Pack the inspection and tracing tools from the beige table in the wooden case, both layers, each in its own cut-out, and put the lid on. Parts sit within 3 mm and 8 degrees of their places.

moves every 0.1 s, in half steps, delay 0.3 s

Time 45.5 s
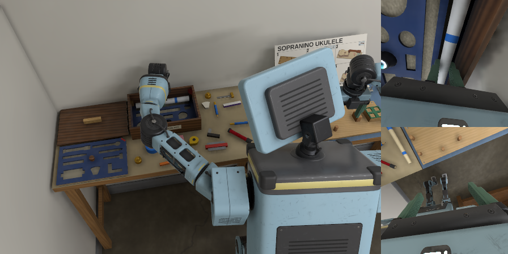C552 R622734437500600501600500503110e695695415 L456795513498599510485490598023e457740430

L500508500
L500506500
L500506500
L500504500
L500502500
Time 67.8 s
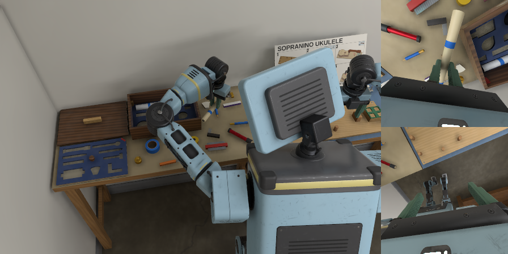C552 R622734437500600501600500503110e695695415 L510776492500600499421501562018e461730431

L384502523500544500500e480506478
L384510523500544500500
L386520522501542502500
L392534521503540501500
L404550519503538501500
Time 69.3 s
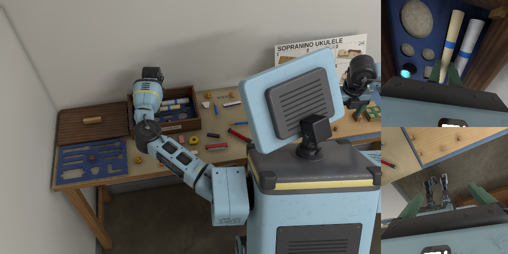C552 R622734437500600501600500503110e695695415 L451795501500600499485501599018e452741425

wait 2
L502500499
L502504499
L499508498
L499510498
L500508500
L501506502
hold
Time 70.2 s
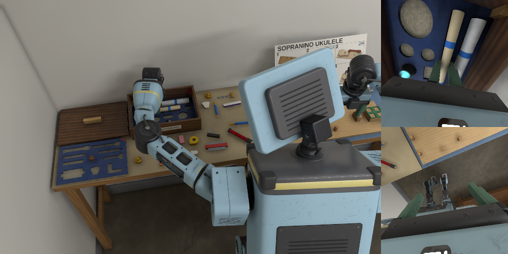C552 R622734437500600501600500503110e695695415 L451796501500600499485501599018e452742424

L500502500
hold
L500504500500500500510
L500504500500500500504
L500500500
hold
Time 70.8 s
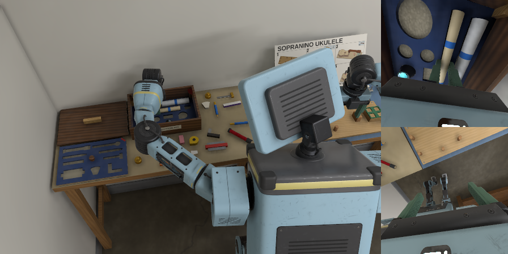C552 R622734437500600501600500503110e695695415 L451797501500600500485500599018e452742424

hold
hold
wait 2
L500490500
L499478498
L500456489
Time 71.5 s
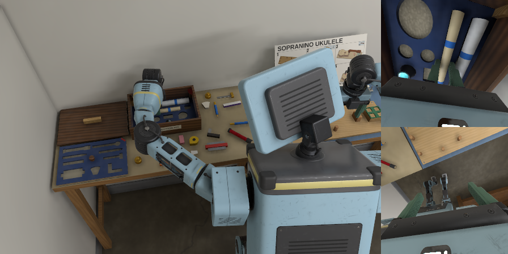C552 R622734437500600501600500503110e695695415 L451797501500600500485500599022e452742424

L497438473500500500540
L496430443500500500540
L492436412500500500540
L490450394500500500530
L490466383
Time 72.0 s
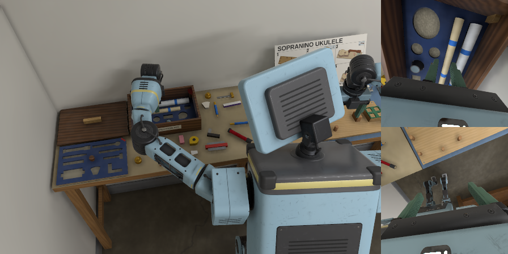C552 R622734437500600501600500503110e695695415 L451784495500600500485500599043e448738418

L491488380
L492508382
L492534404
L494556429
L498562458
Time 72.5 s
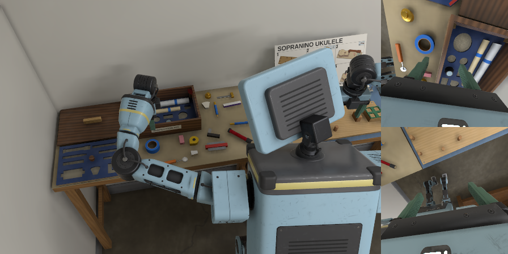C552 R622734437499600501600501503110e695695415 L448777464499600501485499599073e436742390

L498568470
L498578475
L497582477
L493504505497500499510
hold
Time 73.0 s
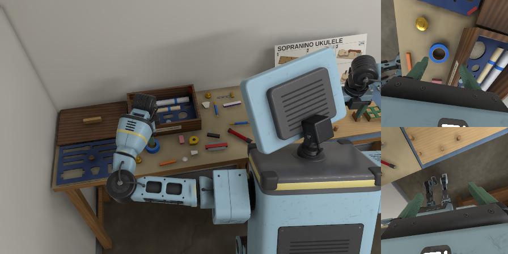C552 R623734437499600501600501503110e695695415 L448782456498599512485488598077e434746376

hold
L503502497488500498490
hold
hold
L501504497496500500497
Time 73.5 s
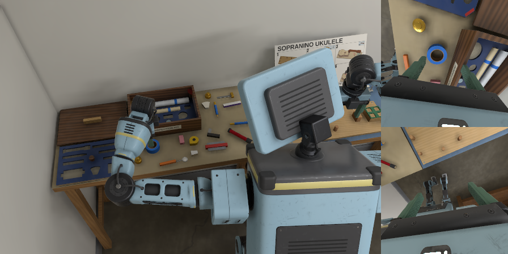C552 R622734437500600501600500503110e695695415 L447782456497599513485487598080e434746376

L502498495493500499500
L502494490488502498500
L504504483481500497500
L505522481475500497500
L505540487482500499500
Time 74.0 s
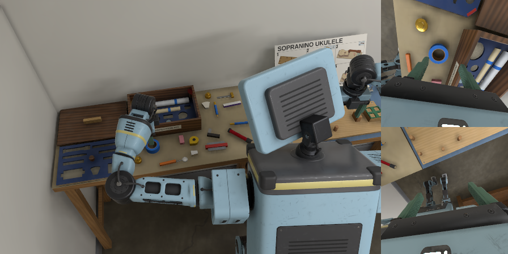C552 R622734437500600501600500503110e695695415 L447781455498600508485492599074e434746378

L504546494
L501536497
L500522500
L500510500
hold
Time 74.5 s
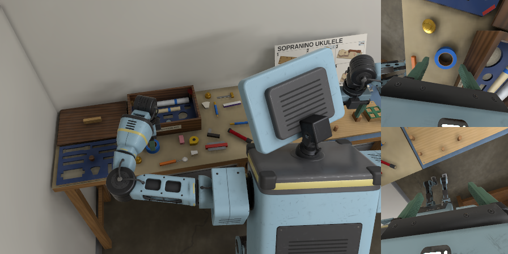C552 R622734437500600501600500503110e695695415 L448790452500600496485504599074e434746380

hold
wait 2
L499512503502500499500
L497524503504500500500
L496524502
L500518500
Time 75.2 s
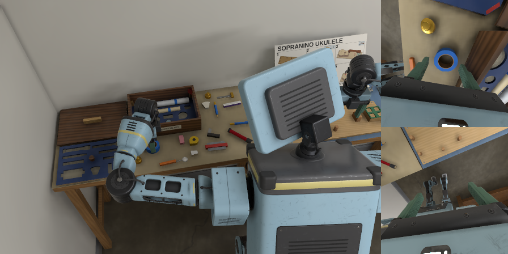C552 R622734437500600501600500503110e695695415 L448792452500600496485504599074e434747379

L500514500
L500508500500500500481
hold
hold
L500500500
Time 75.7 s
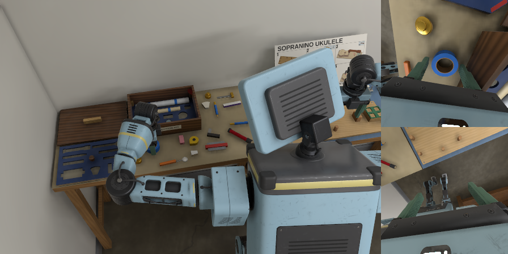C552 R622734437500600501600500503110e695695415 L448797453499600498485502599074e434747378

hold
L500492500500500500495
L500478500
L499456503
L497436508
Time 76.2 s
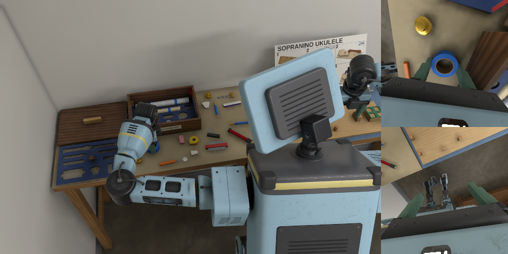C552 R622734437500600501600500503110e695695415 L448797453499600498485502599059e434747378

L491418521
L485410537
L478428557e514472564
L470458573e519470570
L463492589e523476577
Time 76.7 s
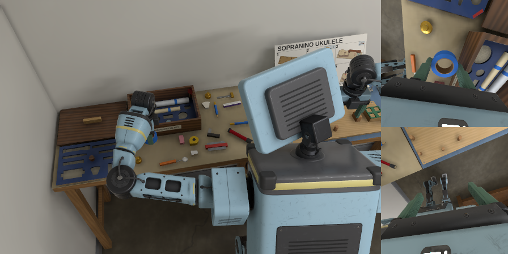C552 R622734437500600501600500503110e695695415 L446778457500600498485502599059e435744385

L461520592
L470546573
L480566545
L490572522
L496566506
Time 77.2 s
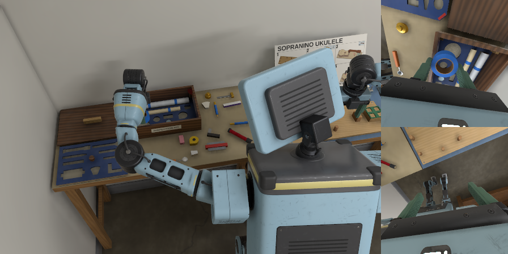C552 R622734437500600501600500503110e695695415 L437778479500600497485503599059e441739405

L499548498
L499530498
L500518500
L500512500
hold
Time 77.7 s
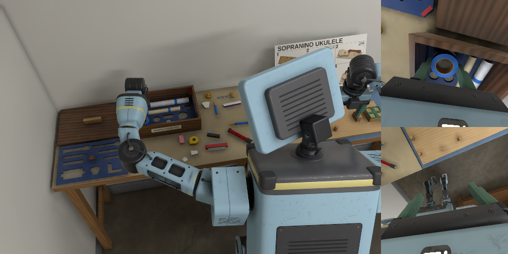C552 R622734437500600501600500503110e695695415 L436792481499600498485502599059e441744406

hold
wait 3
L500500500502500499500
L502498499
L501500497
L500506500
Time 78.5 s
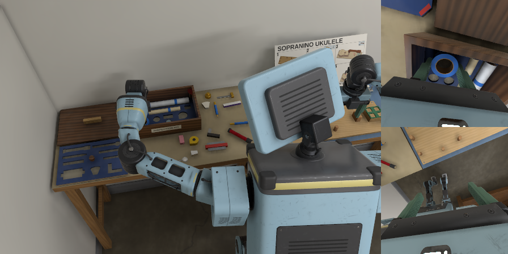C552 R622734437500600501600500503110e695695415 L436794481499600498485502599059e441744405

L500510500
L500510500
L500510500
L500500500
hold
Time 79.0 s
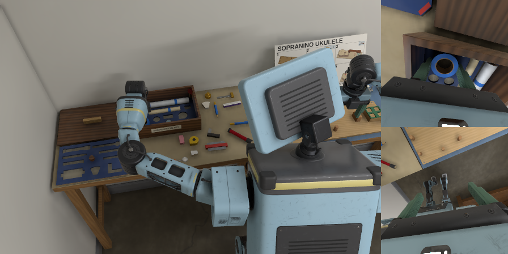C552 R622734437500600501600500503110e695695415 L436795481499600499485501599059e441744405

hold
hold
hold
hold
L500494500503500501500
L500488500
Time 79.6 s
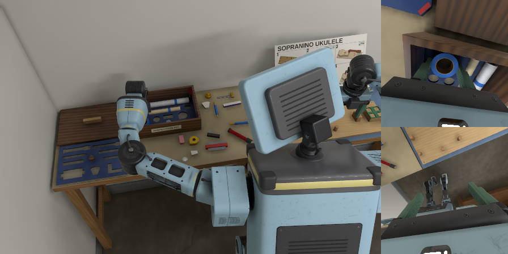C552 R622734437500600501600500503110e695695415 L436795481499600498485501599059e441744405

hold
hold
hold
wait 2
L500500500499500503500
L498500501499500509500
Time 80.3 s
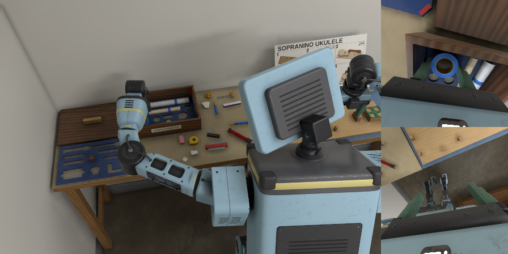C552 R622734437500600501600500503110e695695415 L436793481499600500485500599059e440744404

L498502501498500512500
L500502500499500509500
L500504500500500506500
L500506500
L500510500
L500508500
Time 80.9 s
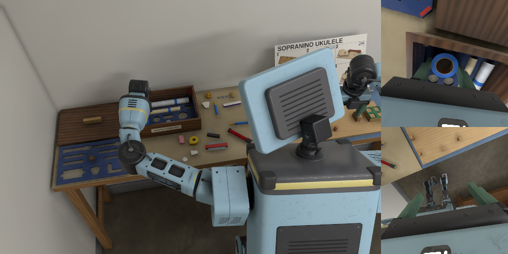C552 R622734437500600501600500503110e695695415 L436794481492600499485500599059e441744405

L500500500
hold
L500500500
hold
hold
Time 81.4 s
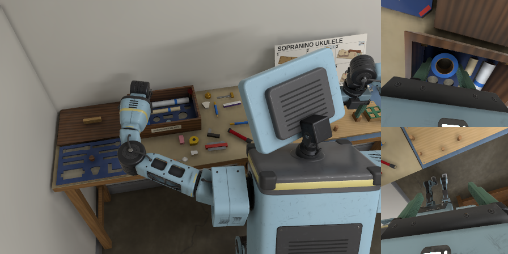C552 R622734437500600501600500503110e695695415 L436795481491600499485500599059e441744405

hold
hold
hold
L500504500
hold
L500506500
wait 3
L502506499
L501504497
L497504499
hold
L498506501
hold
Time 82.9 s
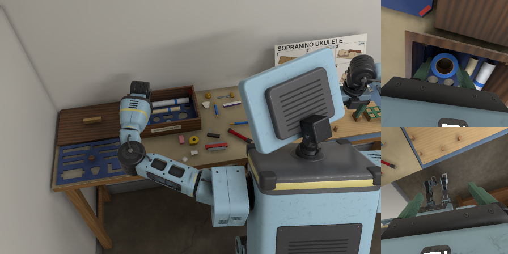C552 R622734437500600501600500503110e695695415 L436795481491600500485499599059e440744404

hold
L500500500
L500504500
hold
L500504500
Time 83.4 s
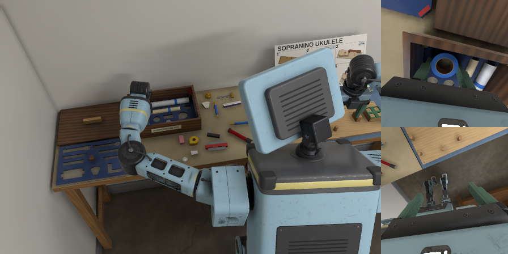C552 R622734437500600501600500503110e695695415 L435796481491600499485500599059e440745405

L500504500
L500506500
L500508500
L500508500498500501500
L500506500
L500504500498500501500
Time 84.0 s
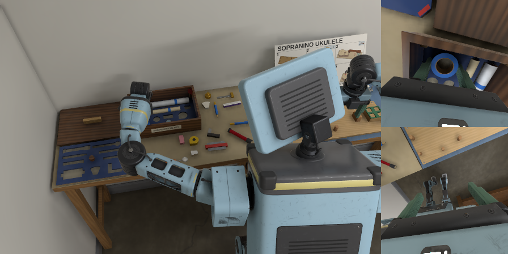C552 R622734437500600501600500503110e695695415 L435796481491600499485500599059e441745405

hold
L497504499
L500500500500500500500
hold
hold
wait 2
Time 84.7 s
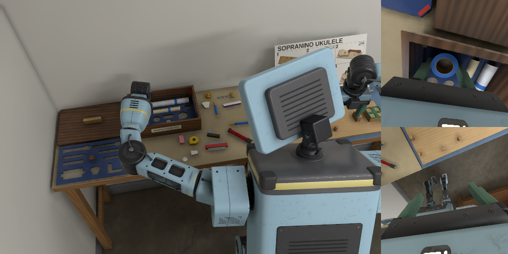C552 R622734437500600501600500503110e695695415 L436796481490599498485501599058e441745405

L500500500500500500510
L500500500500500500505
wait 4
L500490500
L503478501
L510458509
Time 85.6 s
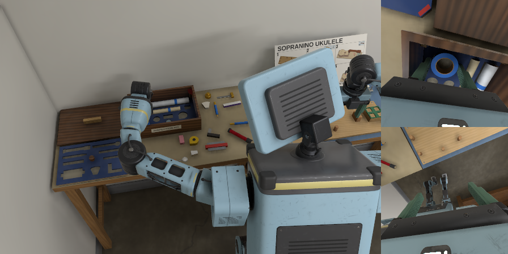C552 R622734437500600501600500503110e695695415 L436796481490599498485501599063e441745405

L517444519502500499467
L530450540506500498500
L542470558509500496500
L546492569509502496500
L547508571508502494500
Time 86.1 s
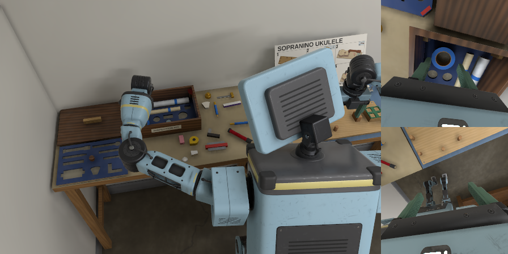C552 R622734437500600501600500503110e695695415 L438786484491600499485499599063e443742410

L548518573510500494500
L544520568511500495500
L535516557509500496500
L526514541507500497500
L514512524
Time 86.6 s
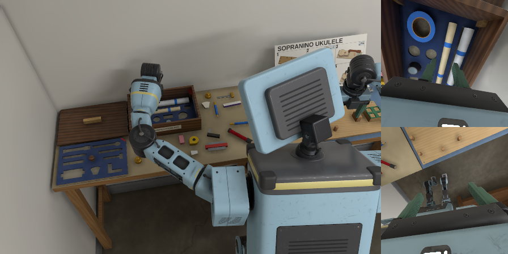C552 R622734437500600501600500503110e695695415 L451787504496600508485492599030e452742424

L505510511
L502506504
hold
hold
hold
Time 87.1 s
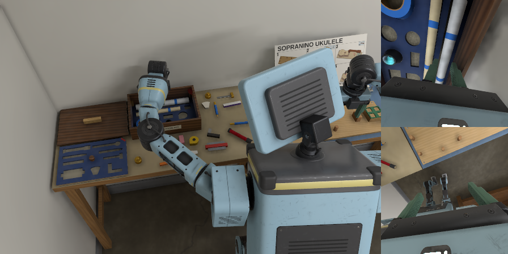C552 R622734437500600501600500503110e695695415 L456790512497599512485488598030e456743428

hold
L500512500
L499522503
L499524503
L502520504
L501516502
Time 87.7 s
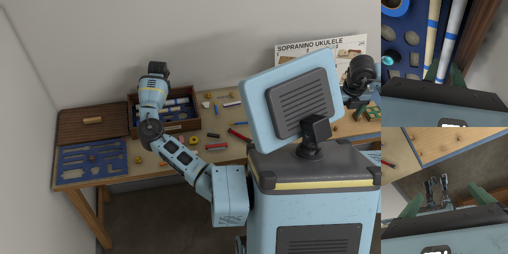C552 R622734437500600501600500503110e695695415 L456792512497599512485488598030e455744428

L500510500500500500494
hold
hold
L500500500500500500497
hold
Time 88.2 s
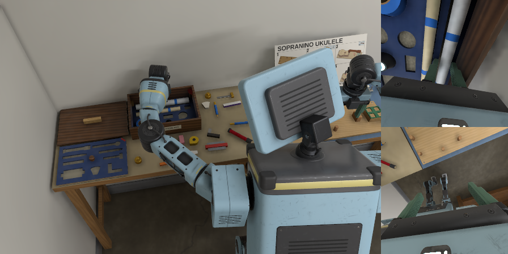C552 R622734437500600501600500503110e695695415 L456796512497599512485488598025e456746429

L500500500500500500490
hold
L499500498
hold
hold
L500500500500500500510
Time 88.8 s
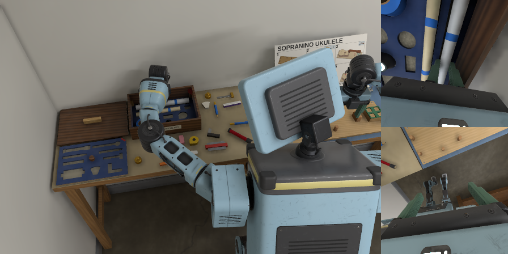C552 R622734437500600501600500503110e695695415 L456796512497599512485488598022e455746428

L500500500500500500507
hold
hold
hold
hold
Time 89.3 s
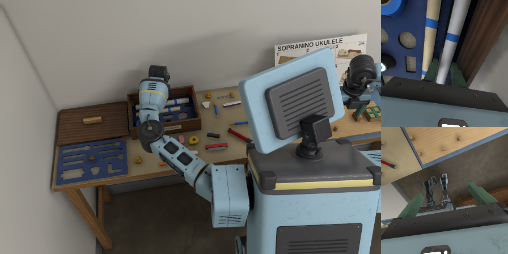C552 R622734437500600501600500503110e695695415 L456796512497599512485488598032e455746428

hold
hold
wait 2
L502490499e499488498
L502478495
L505458485500494500500
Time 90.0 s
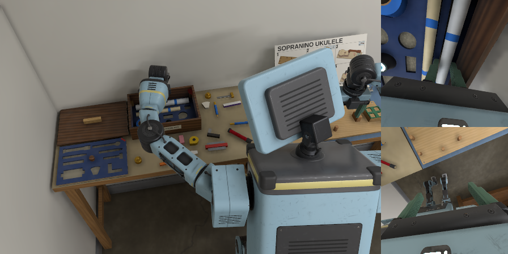C552 R622734437500600501600500503110e695695415 L456796512497599512485488598029e455746428

L512442471499486498511
L523436451498474496500
L534440432498460494500
L540456420497450493500
L543470415495446493500
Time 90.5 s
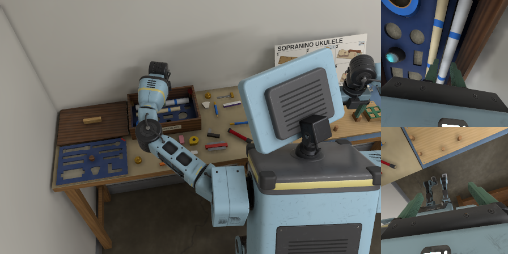C552 R622734437500600501600500503110e695695415 L458786507497599512477488597037e452741423

L546484413495444493500
L546492413495442493500
L546498413493442494500
L547502415493442494500e480500458
L547506415493440494500e483498459
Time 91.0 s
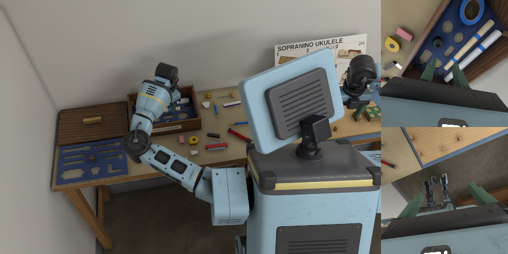C552 R622734437500600501600500503110e695696415 L470776485498600509434492575040e443740409

L547510415494440496500
L547518415494442496500
L545522416494442496500
L541534422495446498500
L537544433495454498500
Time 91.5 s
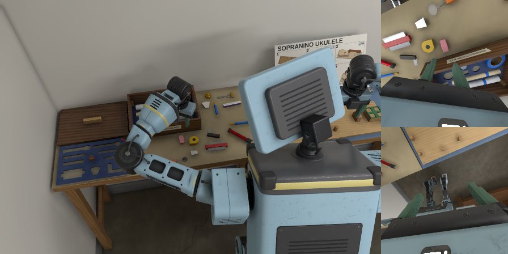C552 R622734437500600501600500503110e695695415 L483777462499600504404498529040e439741399

L526548452497468497500
L515546474497482499500
L507534491497492499500
L503522497
hold
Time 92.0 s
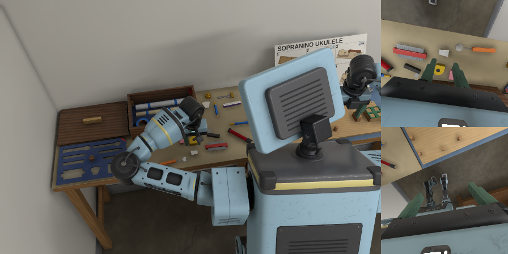C552 R622734437500600501600500503110e695695415 L492787445500600500401500488040e437744392

hold
L500500500
hold
hold
L500514500
L499526498500498500500
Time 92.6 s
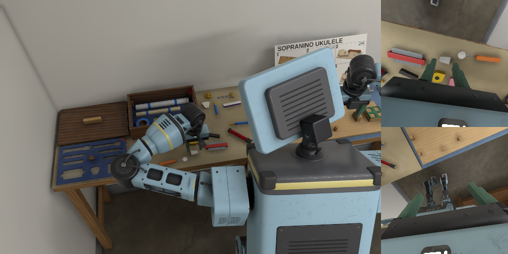C552 R622734437500600501600500503110e695695415 L493791444500600500401500486040e436745392

L498526496
L499520498
L500514500
L501508502500500500483
L500504500
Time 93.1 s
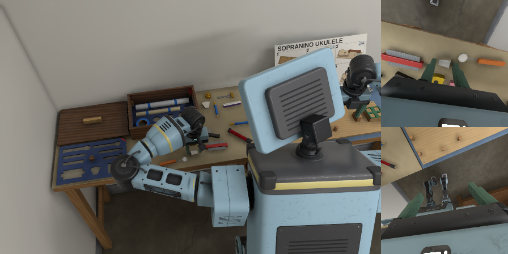C552 R622734437500600501600500503110e695695415 L493797444500600499401500485040e436746391

hold
hold
L500500500
L500492500500500500495
L501478502
L499458509
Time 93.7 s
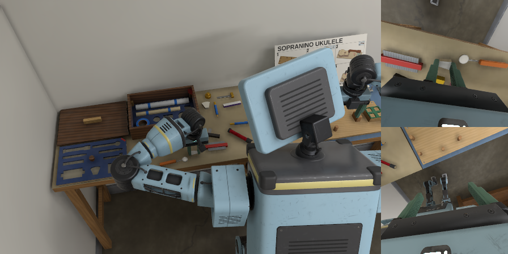C552 R622734437500600501600500503110e695695415 L493798444500600500401500485027e436746391

L498438520
Re499500498 L494428548e512474538
L490430576e519470557
L489442598500500500500e526474567
L488462611e533478573
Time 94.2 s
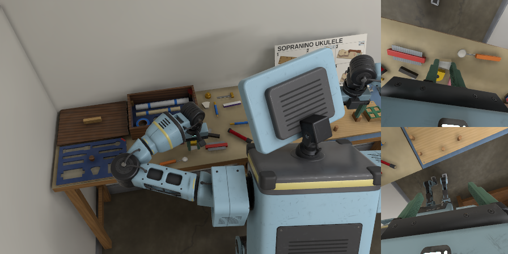C552 R622734437500600501600500503110e695695415 L492787447500600500401500485027e438743396

L488480618502500499500
L487492620
L485504621502500499500
L487516618502500499500
L490536610502500499500e553504565
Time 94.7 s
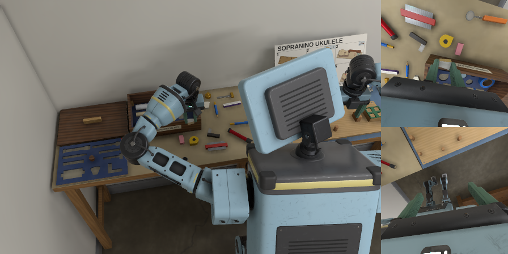C552 R622734437500600501600500503110e695695415 L489775476501600499401501485027e447737416

L491554597502500499500e550510557
L493562566
L498562536
L498546516
L498532505
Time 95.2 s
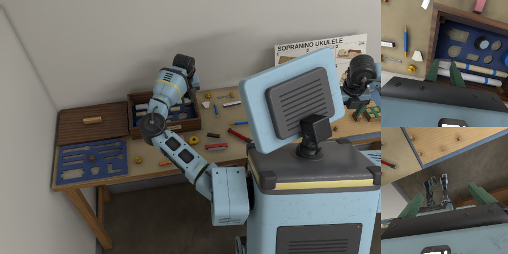C552 R622734437500600501600500503110e695695415 L486784505503600499401503485027e461740433

L500520500
L500512500
hold
L500502500
hold
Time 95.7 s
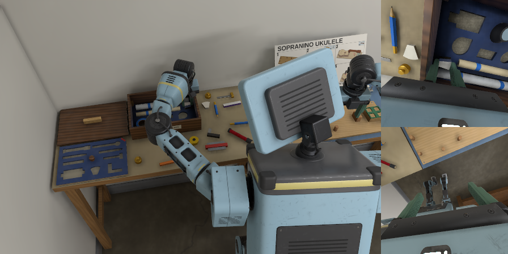C552 R622734437500600501600500503110e695695415 L485793508502600500401502485027e461743434

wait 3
L502502499
L502504499
L500508500
L500510500
L500510500
L500510500
